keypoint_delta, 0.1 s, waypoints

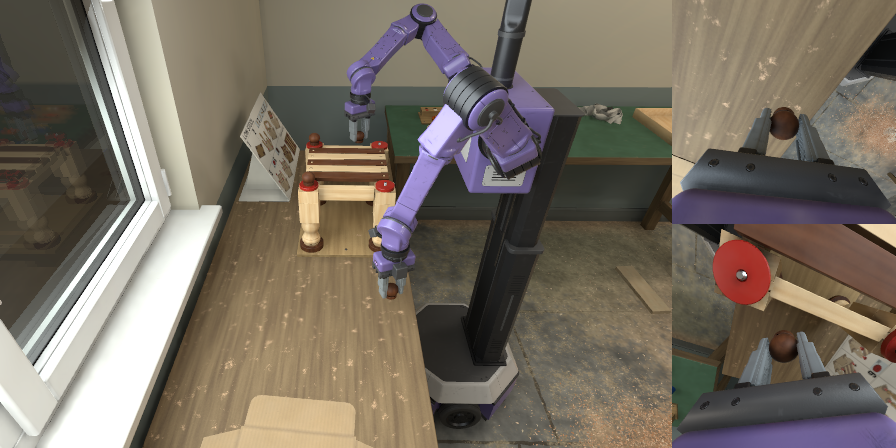R 78 651 1397, 0 100 0, -86 0 -52, 37. L 142 810 806, 1 100 0, 95 -1 32, 36. Base. Camera 897, 0 60 80, 100 0 0

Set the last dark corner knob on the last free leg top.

R540460461464500510536500486 L500500499488499496514499505 B500500501
